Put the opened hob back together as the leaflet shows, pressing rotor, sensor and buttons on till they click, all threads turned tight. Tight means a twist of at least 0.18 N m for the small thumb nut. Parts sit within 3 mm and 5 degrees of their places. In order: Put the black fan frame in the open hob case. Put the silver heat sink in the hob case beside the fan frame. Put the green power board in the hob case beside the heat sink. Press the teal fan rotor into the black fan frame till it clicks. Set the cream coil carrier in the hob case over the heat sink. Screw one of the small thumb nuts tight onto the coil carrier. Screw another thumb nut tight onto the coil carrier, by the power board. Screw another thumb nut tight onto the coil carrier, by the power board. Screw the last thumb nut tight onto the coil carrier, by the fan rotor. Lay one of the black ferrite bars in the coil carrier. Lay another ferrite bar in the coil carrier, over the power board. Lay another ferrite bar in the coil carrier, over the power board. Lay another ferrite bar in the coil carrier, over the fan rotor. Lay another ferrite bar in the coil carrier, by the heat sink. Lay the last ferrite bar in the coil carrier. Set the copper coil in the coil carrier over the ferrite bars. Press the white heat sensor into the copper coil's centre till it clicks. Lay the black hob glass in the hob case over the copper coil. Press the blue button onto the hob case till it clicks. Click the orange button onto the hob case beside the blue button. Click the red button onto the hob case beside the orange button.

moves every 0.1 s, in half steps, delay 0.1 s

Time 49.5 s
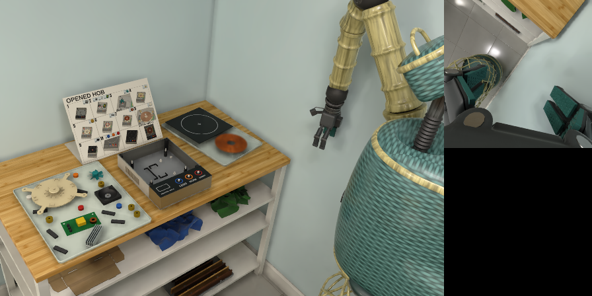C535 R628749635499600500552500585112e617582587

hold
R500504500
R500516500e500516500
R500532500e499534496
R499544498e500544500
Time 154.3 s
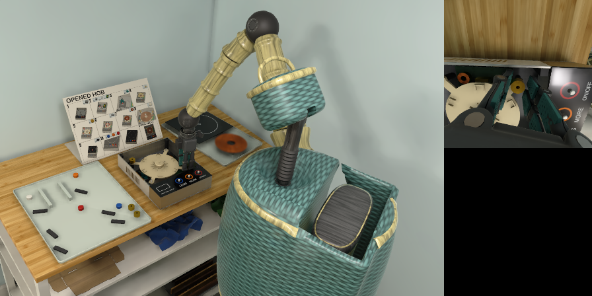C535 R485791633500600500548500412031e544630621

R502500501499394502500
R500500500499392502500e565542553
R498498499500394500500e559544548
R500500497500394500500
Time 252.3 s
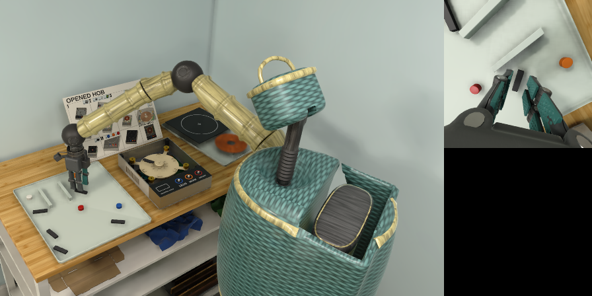C535 R380795592500600500524500597031e483676607

R500532500
R499526502
R500514500
R501504498
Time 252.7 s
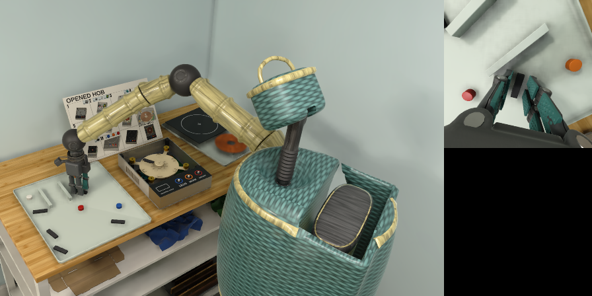C535 R380801593500600500525500597031e481679607

hold
R500500500502500501479
hold
R500498497500500500500
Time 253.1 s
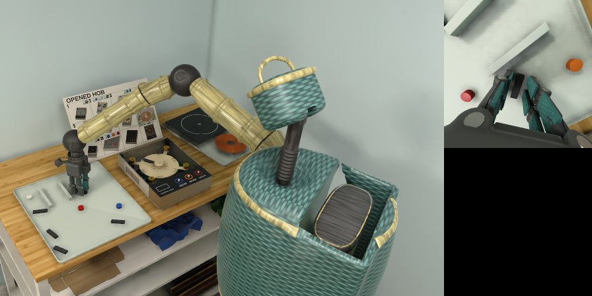C535 R380802593500600500524500597029e481679607

hold
R500500500
R500500500500500500495
hold
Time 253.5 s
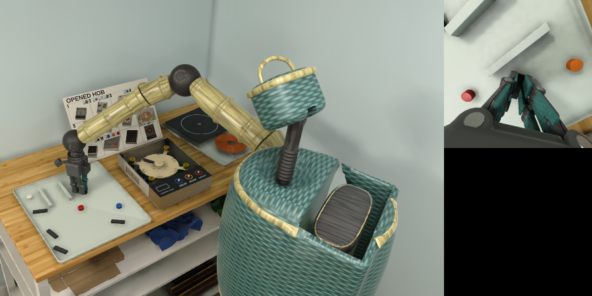C535 R380802593500600500524500597014e481679607

hold
R502480501
R506458502e516476509
R528440510e536456520
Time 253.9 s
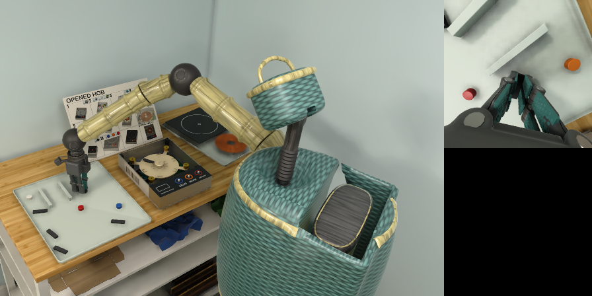C535 R380800593500600500524500597013e481678607

R553434521500502500500e554440530
R579444533498504499500e569438540
R599462541498504499500e581442547
R607478546498504499500e585448548
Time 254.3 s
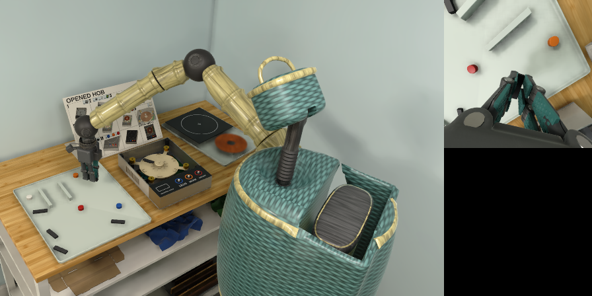C535 R391787597499600501526500597013e492666613

R610484546500504497500e586456547
R612486545500506497500e588462545
R612488545e590464542
R612488547501504498500e593466539
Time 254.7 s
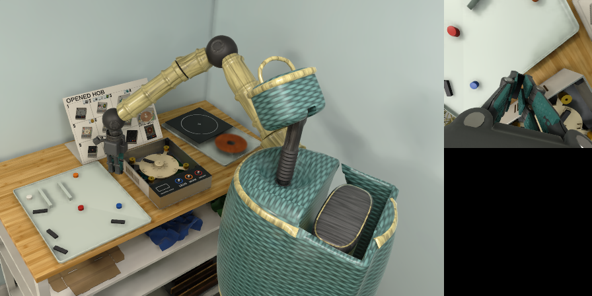C535 R418783608499600500530500595013e511656623

R610488546501504498500e595472536
R610488546498506499500
R609488545
R609490545500504497500e599482526
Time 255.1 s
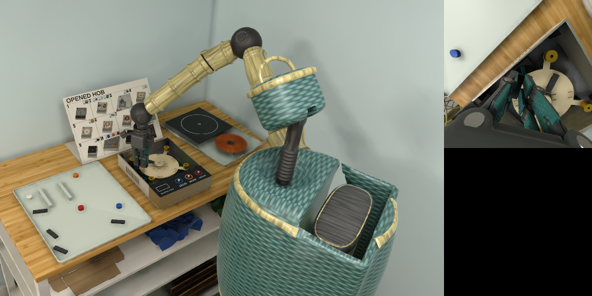C535 R442780619499600500533500594013e533649632

R607494544501504498500e598488523
R594506538501504498500e583496520
R578520532500504497500e561504518
R544528519e527510512
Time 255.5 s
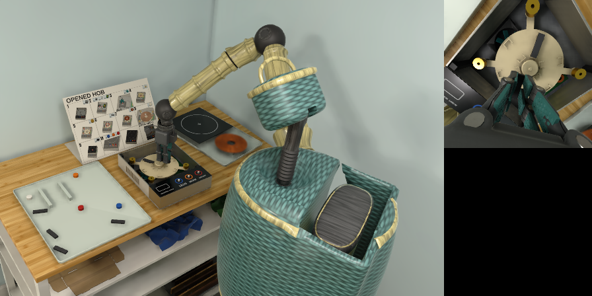C535 R463780628499600500536500593013e555647637

R516530509e499512507
R504526501e487508502
R501518498e490506502
R501508498e496504502
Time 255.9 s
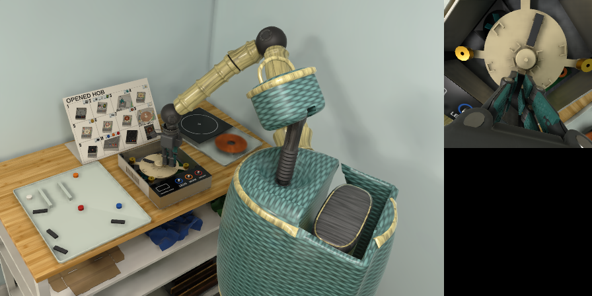C535 R467787630500600500536500593013e557649639

Re499502502
hold
hold
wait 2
R497508500505500512500
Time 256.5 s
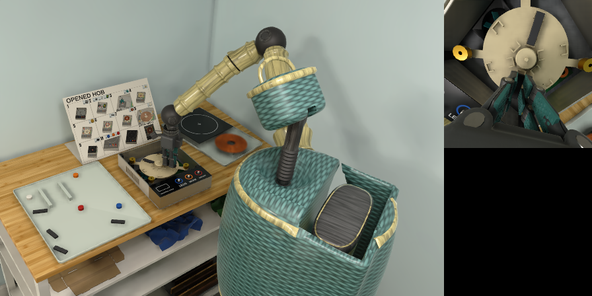C535 R468787630500600500536500593013e557649639

R497514500509500521500
R500514497506500515500
R503512497
R504508498500500500500
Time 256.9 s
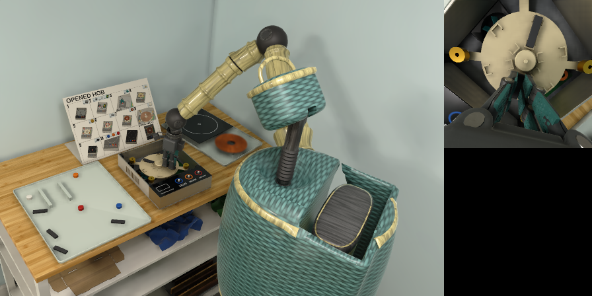C535 R467790630490599504536500593013e557648638

R505504497498502496500e500506503
R504502498498502490500e495512506
R501502498496500489500
R498502499496500489500
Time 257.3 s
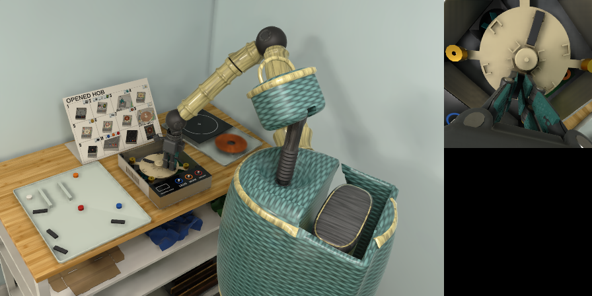C535 R468791630493600503537499593013e557649639

R498502499496500492500
hold
R500500497498500499500
hold
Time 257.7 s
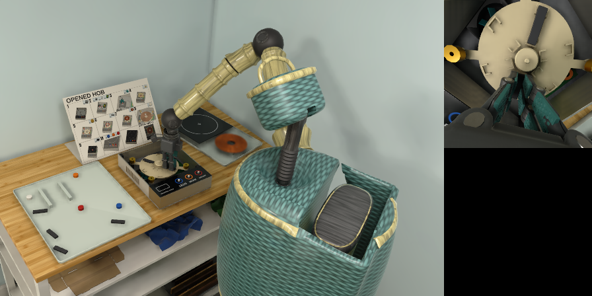C535 R467792630499600501537500593013e554651640

hold
R501500498500500500510
R501500498500500500507
hold
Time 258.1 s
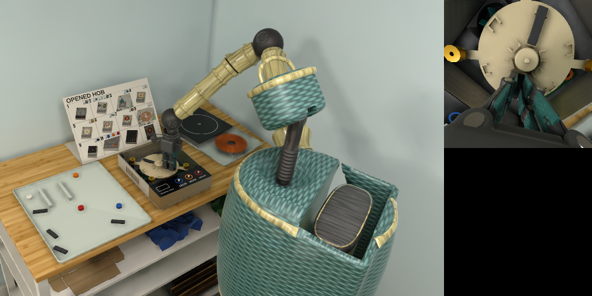C535 R467792630499600501537500593013e554651640

R498498499
hold
hold
hold
R498480499
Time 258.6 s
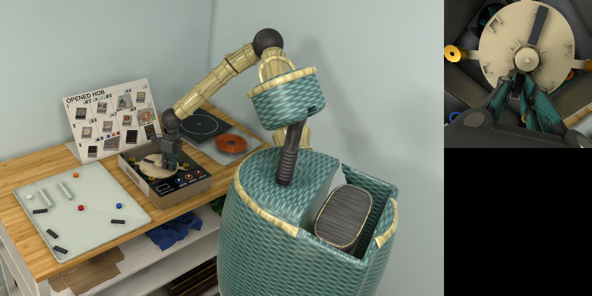C535 R467791630499600500537500593021e554651640

R497460495
R485452471500496500500
R468456442500492500510e477474478
R453474416501488498500e448478472
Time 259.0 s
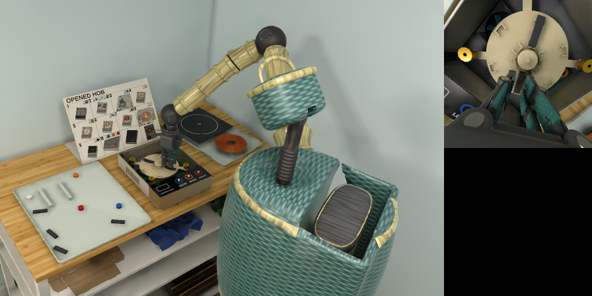C535 R466785627499600500536500593021e556647638

R445492401501486498500e423484467
R440500394500486500500e413488463
R441500393499486502500e416490460
R443498391497484500500e416494457
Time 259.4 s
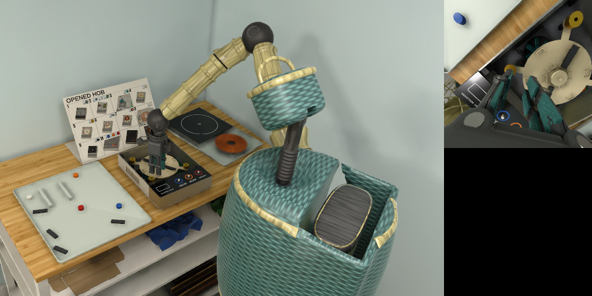C535 R455781607500600501526499596031e541643630

R441498393498484499500e417496453
R440500394500486500500e418500452
R439500393499486502500e421504451
R440498394499486502500e425504450
